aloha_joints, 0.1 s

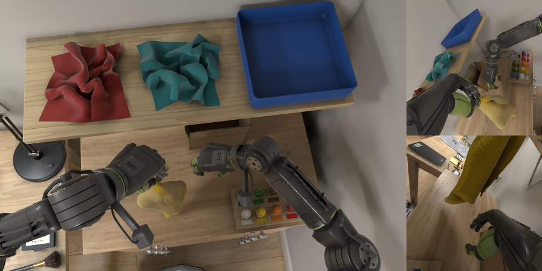R joints 45 52 -43 98 86 -71 -36, 480 -224 99, 0 0 -100, 39 92 0, 36, tips 15 21 124, 24 72 125, 7 72 125, -10 40 66, -21 39 59. L joints 87 9 -56 99 69 -92 32, 440 -82 337, 0 -1 -100, -65 76 -1, 0, tips 19 -44 122, 24 -58 125, 7 -53 124, -11 -43 56, -22 -42 51. Torso joints 470. Base. Camera 277 -144 1044, 31 -8 -95, -22 -98 1
[1.513, 0.164, -0.979, 1.723, 1.213, -1.612, 0.558, 0.00, 0.019, -0.044, 0.122, 0.024, -0.058, 0.125, 0.007, -0.053, 0.124, -0.011, -0.043, 0.056, -0.022, -0.042, 0.051, 0.789, 0.913, -0.742, 1.714, 1.509, -1.244, -0.636, 0.38, 0.015, 0.021, 0.124, 0.024, 0.072, 0.125, 0.007, 0.072, 0.125, -0.010, 0.040, 0.066, -0.021, 0.039, 0.059, 0.470, 0.000, 0.000, 0.000]

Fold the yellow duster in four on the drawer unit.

[1.513, 0.164, -0.979, 1.723, 1.213, -1.612, 0.558, 0.00, 0.019, -0.066, 0.111, 0.021, -0.043, 0.119, 0.005, -0.043, 0.118, -0.011, -0.043, 0.056, -0.021, -0.041, 0.051, 0.789, 0.913, -0.742, 1.714, 1.509, -1.244, -0.636, 0.38, 0.015, 0.021, 0.124, 0.024, 0.073, 0.125, 0.007, 0.072, 0.125, -0.010, 0.041, 0.066, -0.021, 0.039, 0.059, 0.470, 0.000, 0.000, 0.000]
